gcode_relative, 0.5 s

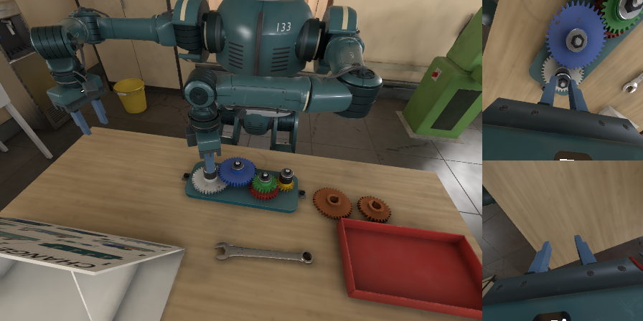R 365 -410 120, -1 0 -100, 97 -25 -1, 46. L 414 -80 79, 0 1 -100, 92 40 0, 24. Base. Camera 822 56 502, -71 -10 -69, -16 99 3

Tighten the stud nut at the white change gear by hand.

T2 G91 G1 X0.0 Y-0.1 Z0.1 A0.0 B-0.1 C57.0 S24.0
